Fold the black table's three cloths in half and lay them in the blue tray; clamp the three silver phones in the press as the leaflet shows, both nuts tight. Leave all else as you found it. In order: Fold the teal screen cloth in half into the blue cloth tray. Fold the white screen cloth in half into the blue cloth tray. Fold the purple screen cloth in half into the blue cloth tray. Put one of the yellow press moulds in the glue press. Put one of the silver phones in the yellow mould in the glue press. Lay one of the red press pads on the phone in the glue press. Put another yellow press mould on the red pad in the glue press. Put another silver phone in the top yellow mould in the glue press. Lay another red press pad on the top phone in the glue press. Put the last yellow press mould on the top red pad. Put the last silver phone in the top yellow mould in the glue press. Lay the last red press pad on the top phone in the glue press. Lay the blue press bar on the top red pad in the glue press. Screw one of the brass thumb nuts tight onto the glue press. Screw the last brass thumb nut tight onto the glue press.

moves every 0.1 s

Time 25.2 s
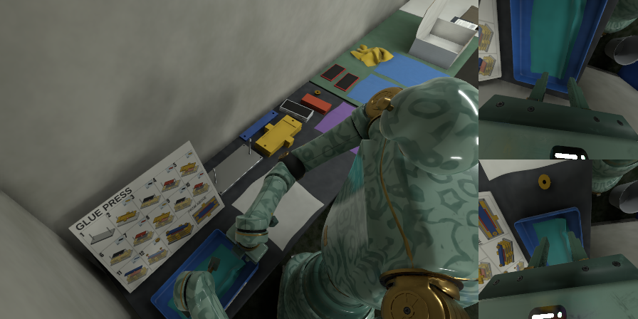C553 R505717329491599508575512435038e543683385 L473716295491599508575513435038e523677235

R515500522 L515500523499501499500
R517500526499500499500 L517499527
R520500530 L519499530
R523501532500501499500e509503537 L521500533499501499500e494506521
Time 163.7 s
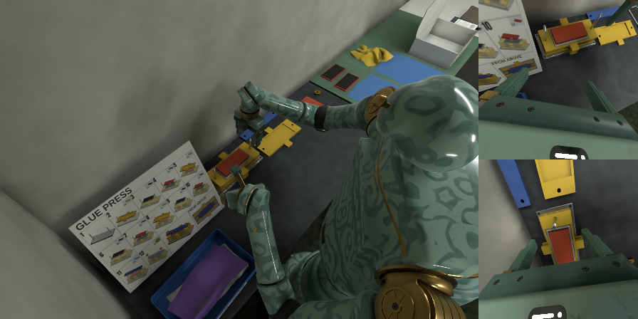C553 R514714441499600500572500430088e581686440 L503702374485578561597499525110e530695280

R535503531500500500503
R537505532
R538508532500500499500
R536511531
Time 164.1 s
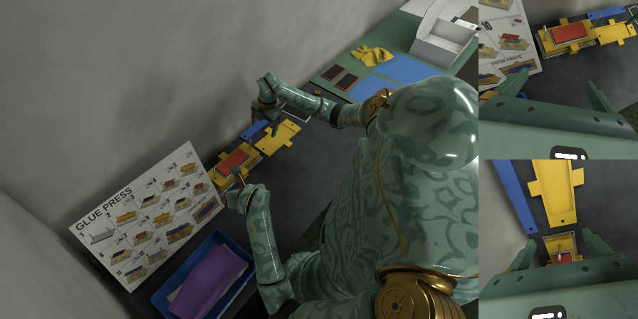C553 R530716454499600500572500430091e596687442 L503702374485578561597499525110e530695280

R535513531500500499505e527507492
R534516529e521511486
R532520526501500499503e517512484
R528523522e510514481
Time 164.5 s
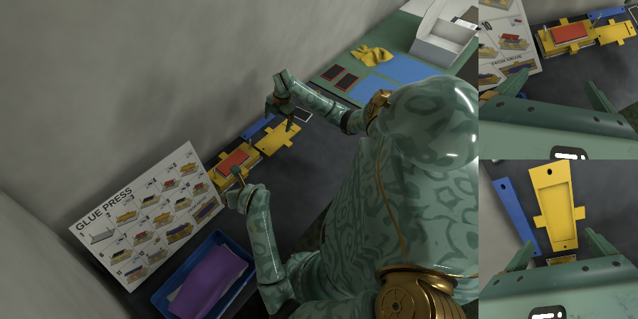C553 R545723467499600499572500431099e606691437 L503702374485578561597499525110e531695280

R523526518e503516478
R516531513e494518475
R510532508e487517473
R505520503e489511481
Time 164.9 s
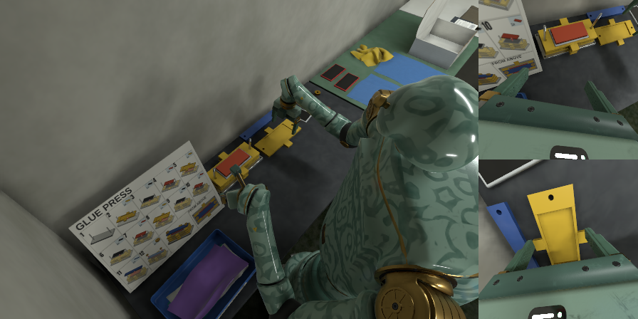C553 R552735473499600500572500431099e605698427 L503702374485578561597500525110e530695280

R501507500500500500503
R500502499
hold
hold
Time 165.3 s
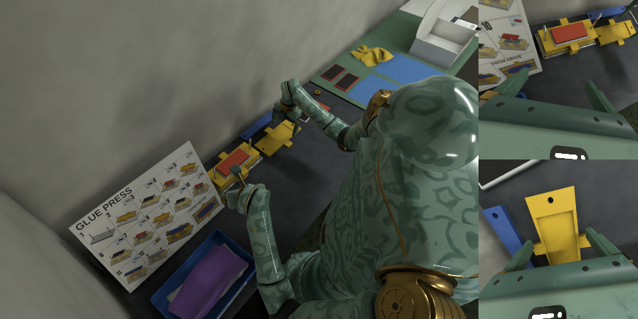C553 R553737474499600499572500431102e603699425 L503702374485578561597499525110e530695280

hold
R500504499
R499509499500501500500
R499511499
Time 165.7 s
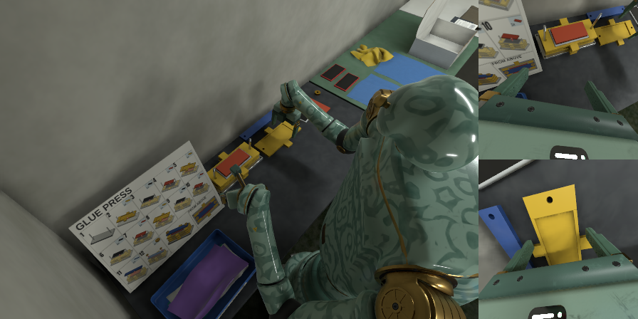C553 R552740473500600499571500430102e602700423 L503702374485578561597499525110e530695280

R499512499501501500500e488506486
R499512499501501500500e487506486
R499510498500501500500
R500505499
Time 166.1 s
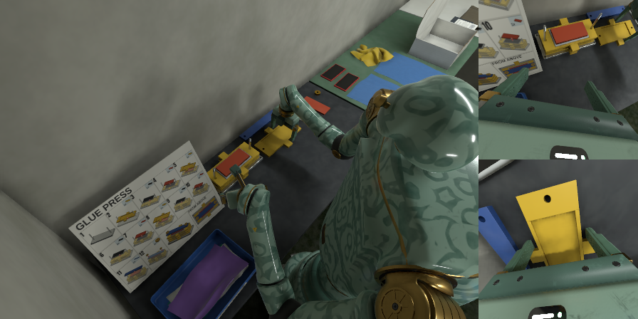C553 R552745473499600500571500429102e598702419 L503702374485578561597499525110e531695280

R500502499
hold
R500499500500500500464
hold
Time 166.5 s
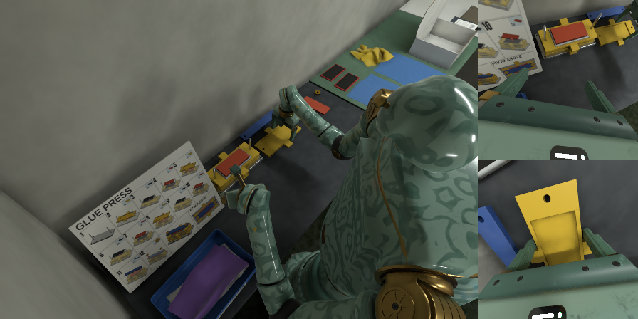C553 R552745473499600500570500429085e598702418 L503702374485578561597499525110e531695280

hold
hold
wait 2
R500490500
R500479500
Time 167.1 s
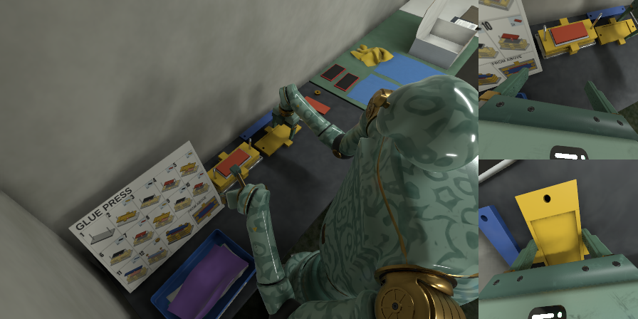C553 R552742473499600500570500429085e598702419 L503702374485578561597499525110e531695280

R501472499
R501469500
R500471500
R500476500
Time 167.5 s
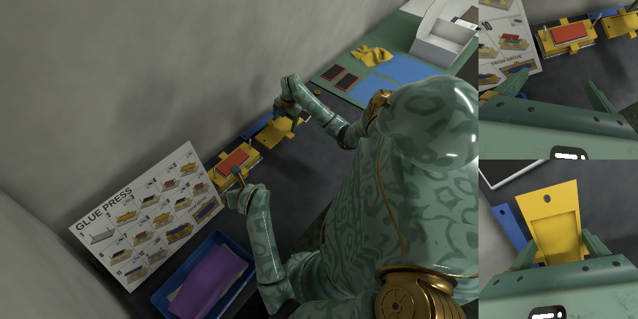C553 R552730473500600500570500429085e603698427 L503702374485578561597499525110e531695280

R500485500
hold
hold
hold
R498488500
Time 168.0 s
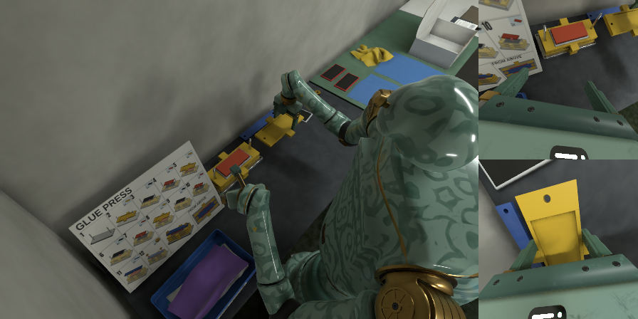C553 R552728473500600500571500429085e605697429 L503702374485578561597499525110e531695280

R494477500
R491477499
R489481497
R485485494
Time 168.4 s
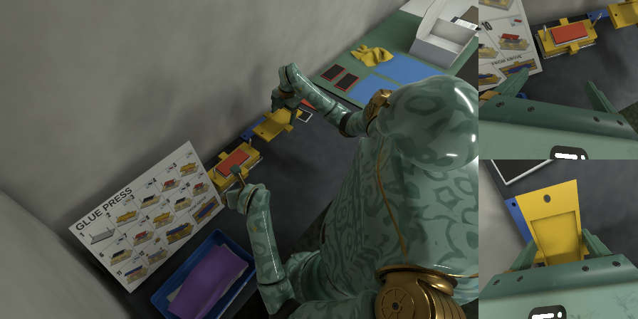C553 R548719472500600500570500429085e605692437 L503702374485578561597499525110e531695280

R482488490500499500500
R478490486
R475492483
R473495478
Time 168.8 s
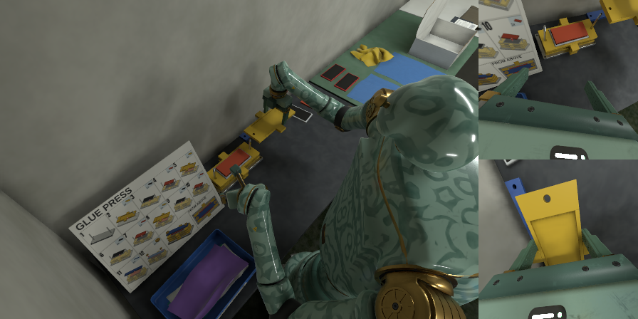C553 R540715468500600500571500430085e599689441 L503702374485578561597500525110e531695280

R471496475
R469497472
R468498469499499501500
R467499466
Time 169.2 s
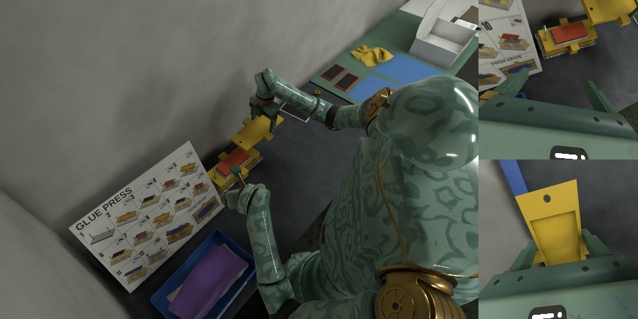C553 R525714455501600500571500430085e589688441 L503702374485578561597500525110e531695280

R466499465
R467499465500499501500
R469500465
R471499467
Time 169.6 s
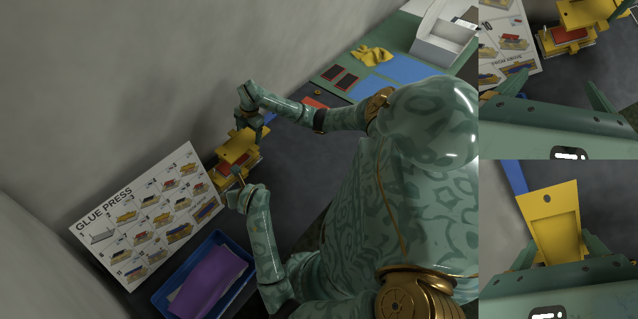C553 R510714440500600501572500430085e576688436 L503702374485578561597500525110e531695280

R475499471
R484502480
R493504490
R497504495
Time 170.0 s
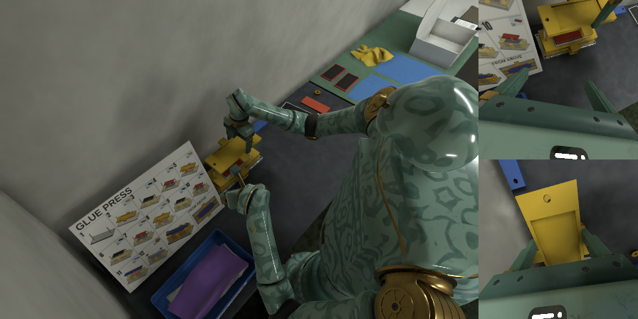C553 R502715431500600500572500431085e569688430 L503702374485578561597499525110e531695280

R498504496
R498502498
R499500499
hold
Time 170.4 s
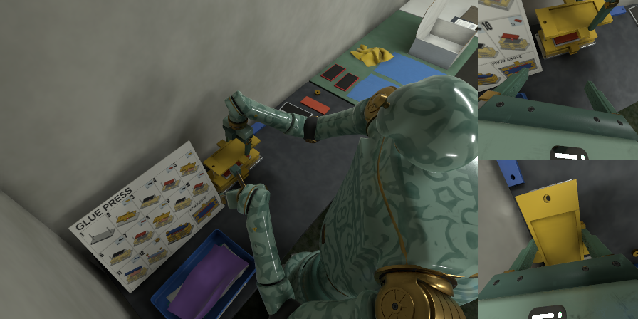C553 R502717430500600500572500431085e568689428 L503702374485578561597499525110e531695280

hold
R501501500
R501502499
R500502499
R500503500
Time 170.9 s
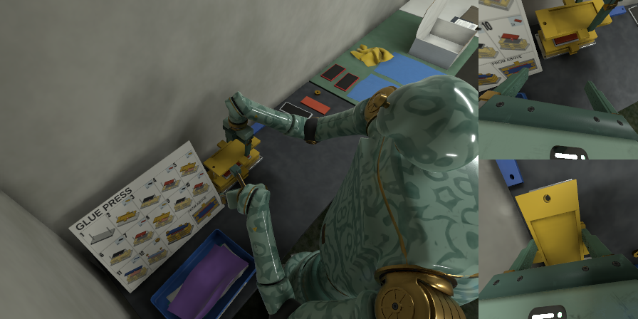C553 R502717430500600500572500431085e568690427 L503702374485578561597499525110e531695280

R501504500
R501503500
R500503500
R500503499e501501500
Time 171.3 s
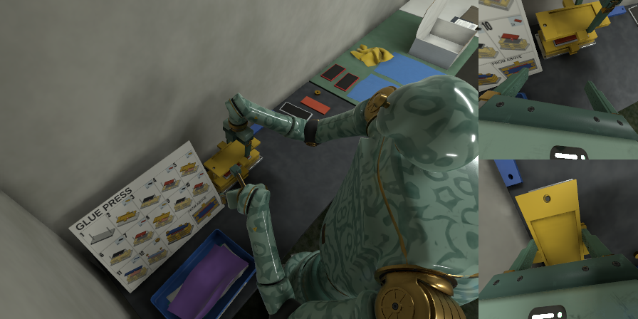C553 R502719430500600500572500431085e569691426 L503702374485578561597499525110e531695280

hold
hold
hold
R500503500
